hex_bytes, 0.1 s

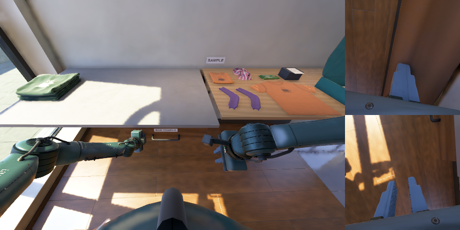R 165 427 259, -10 93 37, 0 -37 93, 21. L -177 625 517, 12 57 81, 0 -82 58, 0. Base. Head 0 41. Camera 1337, 0 66 75, 100 0 0

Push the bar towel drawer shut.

800800800800800800CE880180A80F800800800FF8800800800800800
